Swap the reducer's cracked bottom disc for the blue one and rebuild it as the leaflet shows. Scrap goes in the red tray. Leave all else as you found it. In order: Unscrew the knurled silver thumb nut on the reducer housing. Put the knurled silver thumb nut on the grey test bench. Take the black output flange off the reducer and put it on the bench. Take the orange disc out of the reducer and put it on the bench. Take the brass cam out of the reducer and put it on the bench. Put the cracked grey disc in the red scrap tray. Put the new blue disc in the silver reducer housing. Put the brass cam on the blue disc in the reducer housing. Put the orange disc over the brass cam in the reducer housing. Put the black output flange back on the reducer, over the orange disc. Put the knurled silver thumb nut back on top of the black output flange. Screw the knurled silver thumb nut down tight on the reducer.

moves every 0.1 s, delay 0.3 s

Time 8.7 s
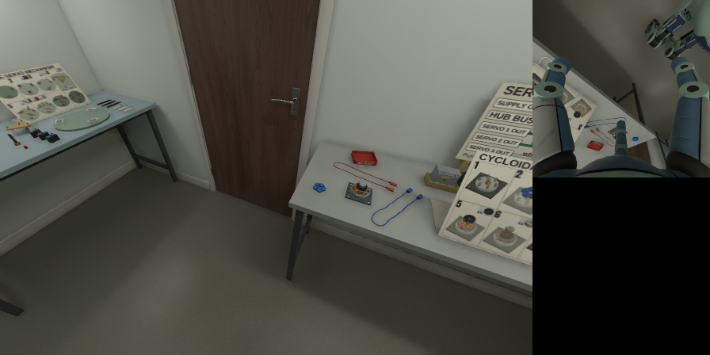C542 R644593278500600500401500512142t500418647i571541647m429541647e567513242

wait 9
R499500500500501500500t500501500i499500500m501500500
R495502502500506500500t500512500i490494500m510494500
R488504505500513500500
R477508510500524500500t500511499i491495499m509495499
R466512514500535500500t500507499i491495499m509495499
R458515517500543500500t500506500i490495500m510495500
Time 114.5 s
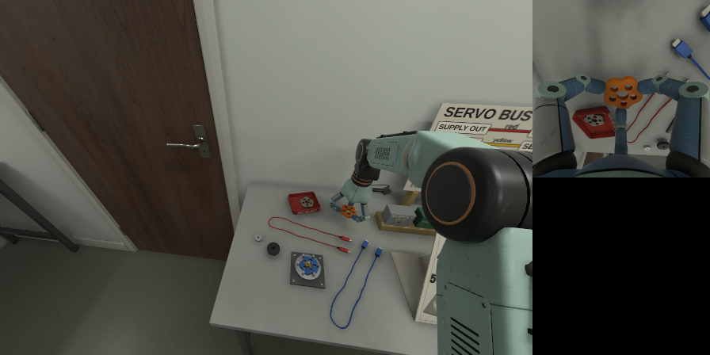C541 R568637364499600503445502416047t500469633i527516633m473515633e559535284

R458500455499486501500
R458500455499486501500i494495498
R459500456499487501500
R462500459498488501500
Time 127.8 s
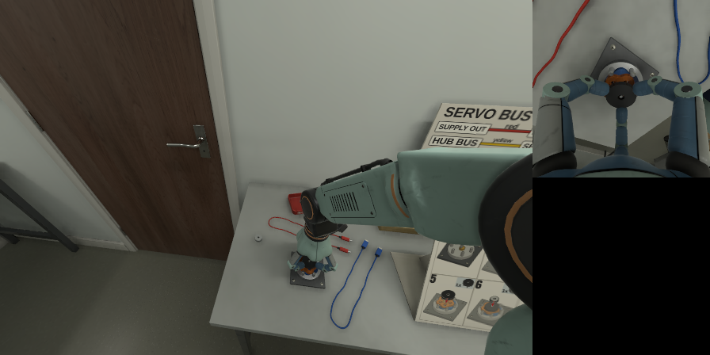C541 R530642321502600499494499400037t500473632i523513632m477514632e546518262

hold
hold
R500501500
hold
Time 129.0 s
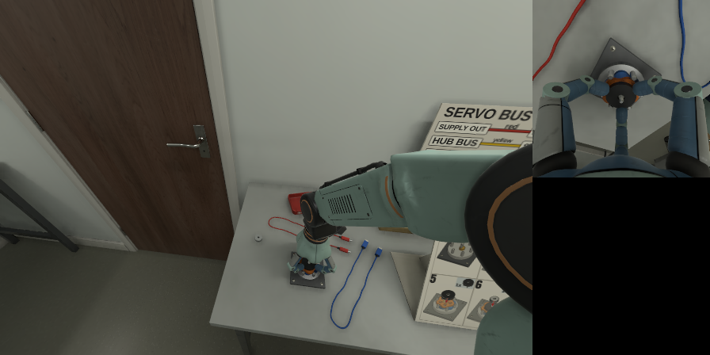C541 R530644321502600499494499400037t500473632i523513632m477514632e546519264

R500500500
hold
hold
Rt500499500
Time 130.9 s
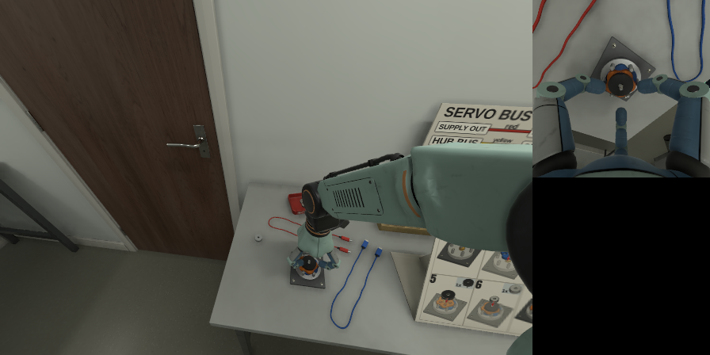C541 R530637321502600499494499400048t500468633i528516633m472516632e547516259

R471499520t500505500i496497500m504498500
R465500524t500504499i497498498m503498499
R461500528501500501500t500511495i488493493m512493493
R459500529t500503499i495497498m504497498
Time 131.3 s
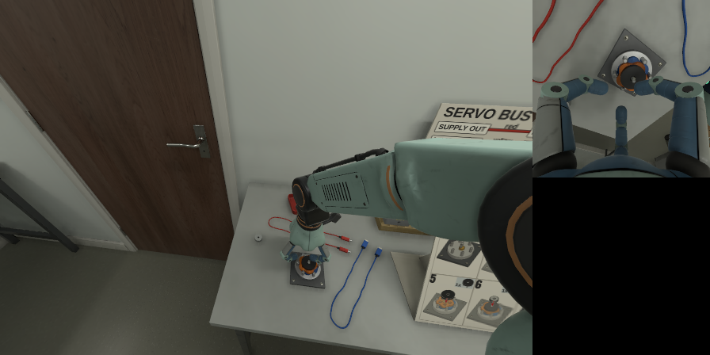C541 R529637328502600499493499400039t500472633i523514633m476514632e551519264

R461501527501499501500t500507496i488493494m511494494
R463501526501499502500t500496503i505503504m495503504
R466503524m495503504
R474508518
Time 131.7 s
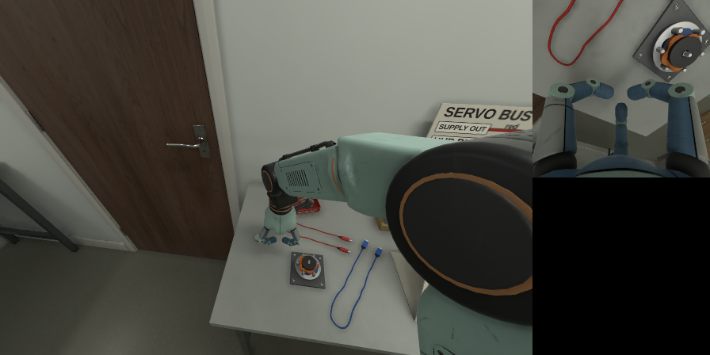C541 R506635337502600500494500400022t500480630i515509629m484509629e538524271

R483515511
R491520506
R498521502
R501517500
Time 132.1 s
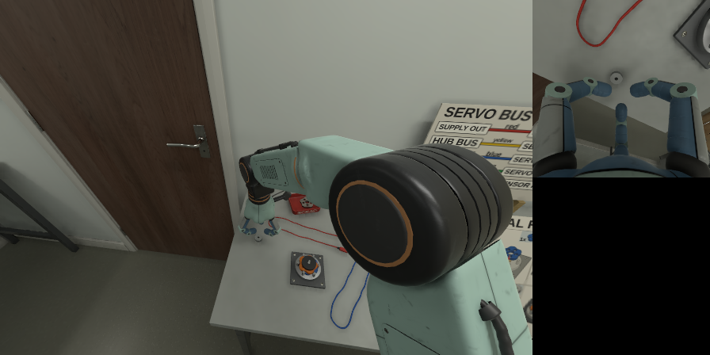C541 R493638346500600500494500400030t500477633i520511632m480512632e530532279

R501511500
R500504500
hold
hold
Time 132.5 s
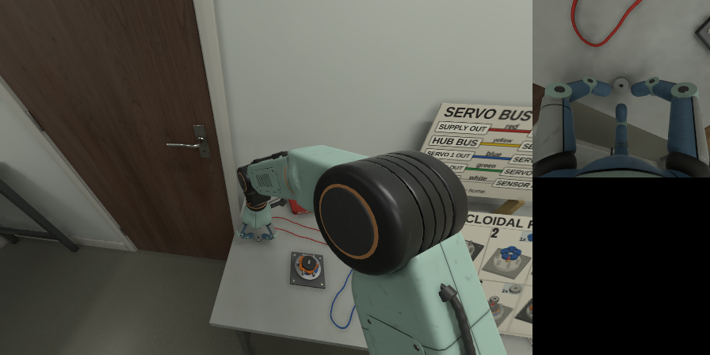C541 R492646347500600500494500400031t500476633i520512632m480512632e527537283

R500500500
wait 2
R500505500
R500509500
R500512500
R500512500
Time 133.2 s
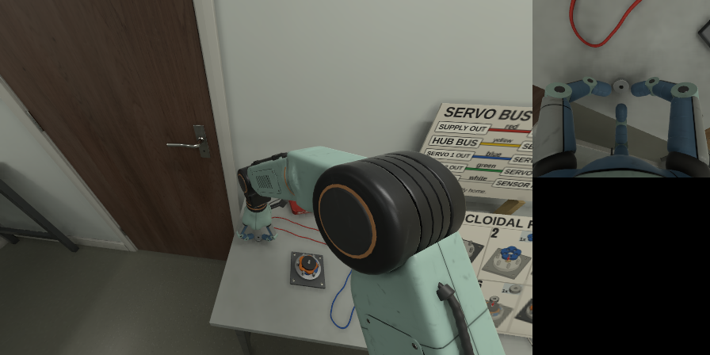C541 R492647347500600500494500400031t500476633i520512632m480512632e527537283

R500510500
R500507500
R500505500
R500502500
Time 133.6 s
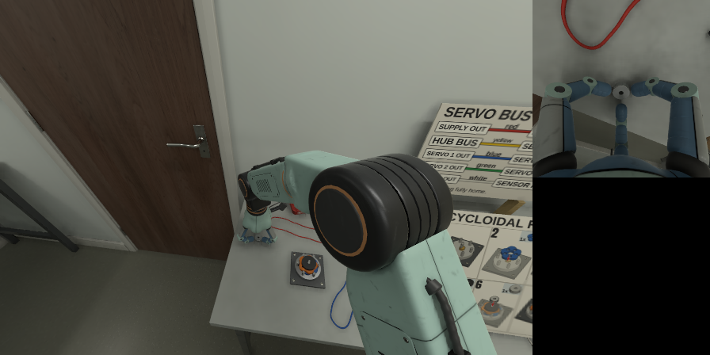C541 R492651347500600500494500400031t500476633i520512632m480512632e527539285

hold
hold
Rt500506500i496498500m504498500
hold
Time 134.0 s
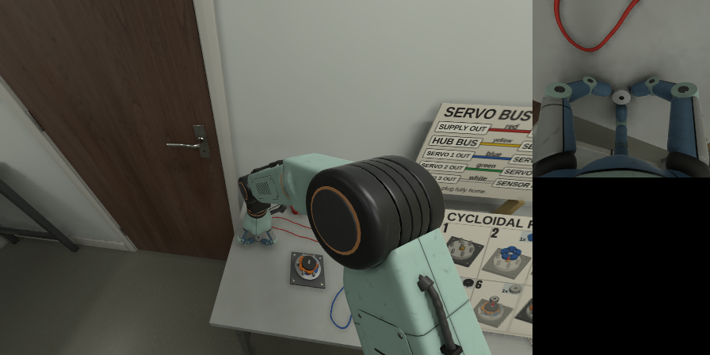C541 R492653347500600500494500400031t500476633i520512632m480512632e526540285

Rt500506500i496498500m504497500
Rt500504500i496497500m504497500
Rt500499500i500499500m500499500
Rt500500498i497498498m503499498
Rt500502497i494497496m506497496
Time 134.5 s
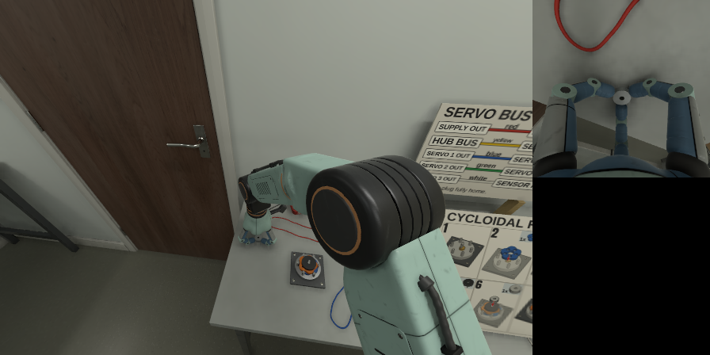C541 R492653347500600500494500400022t500482633i517510633m483510633e526540285

Rt500505496i493496495m507496495
Rt500504498
R500497500
R500493500m506498497
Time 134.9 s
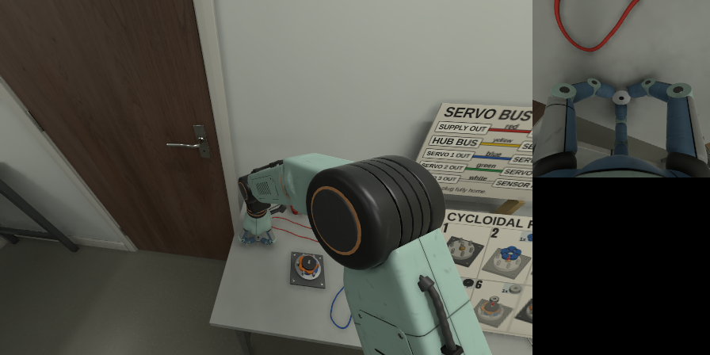C541 R498655350500600500494500400021t500481632i516509632m484509632e532542288

R500491500
R500491500
R500494500
R500498500
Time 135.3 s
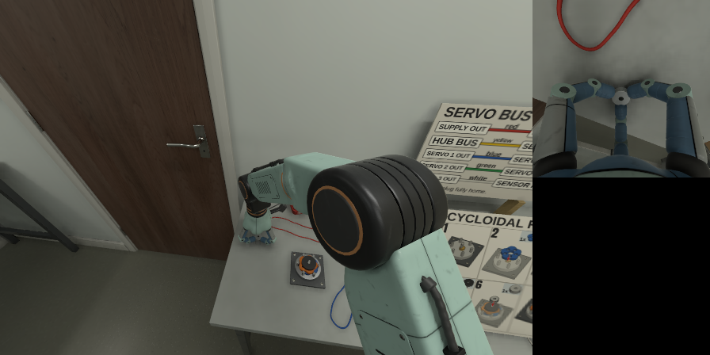C541 R492652347500600501494501400020t500482632i516509631m484509631e527539285

hold
hold
R500495500
R500487500
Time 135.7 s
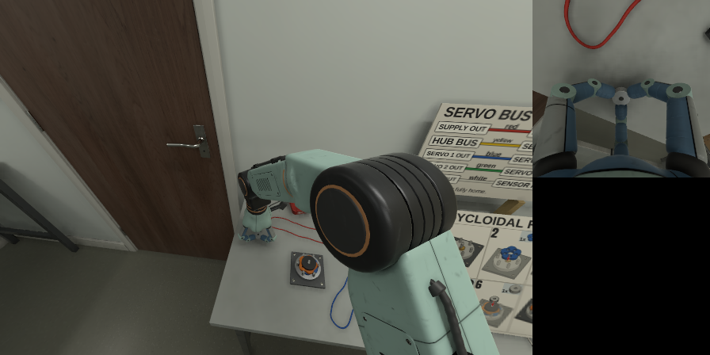C541 R498651350500600501494501400020t500482632i516509631m485509631e533540287

R501477499500499500500
R503471497
R510473493
R519480487
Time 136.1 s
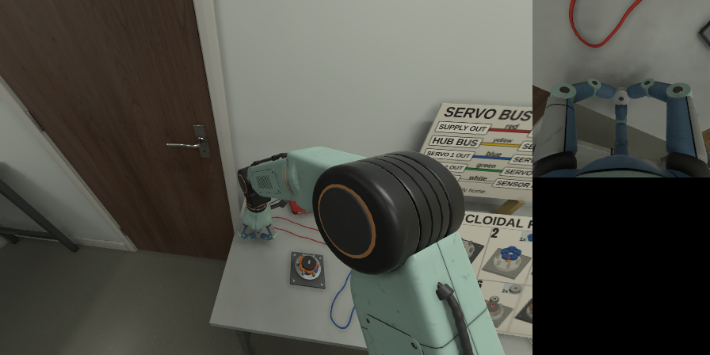C541 R492646347500600500495500400020t500482632i516509631m485509631e527537283

R529489480i495497497m505497497
R536496475
R540499473
R540500472499499500500
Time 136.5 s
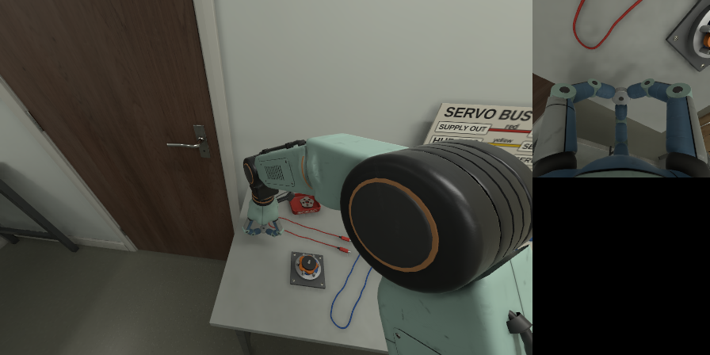C541 R498635343500600501495501400020t500482632i516509631m485509631e532530277

R540500472
R539500473
R533500476
R525501482
